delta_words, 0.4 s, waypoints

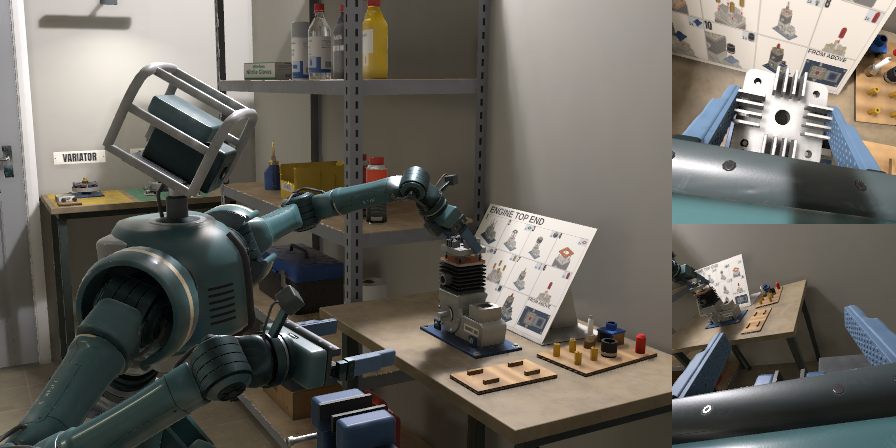R 25 346 987, 78 7 63, 62 9 -78, 110. L 303 385 1787, 61 73 31, 44 1 -90, 80. Base. Camera 612, 0 18 98, 100 1 0

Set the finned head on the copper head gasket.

R right 0 L left 1 down 10 tipnear 1 cw 1 close 9 B500500500
